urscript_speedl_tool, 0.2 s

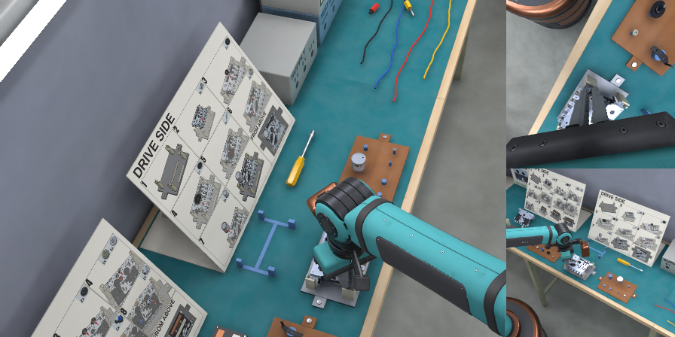R 52 1169 640, 0 100 0, -91 0 -40, 7. Camera 2014, -8 79 61, 99 10 0

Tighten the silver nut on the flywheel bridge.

speedl(in_tool([-0.007, 0.014, 0.001, -0.01, 0.00, 2.01]), a=5)
rq_move(245)
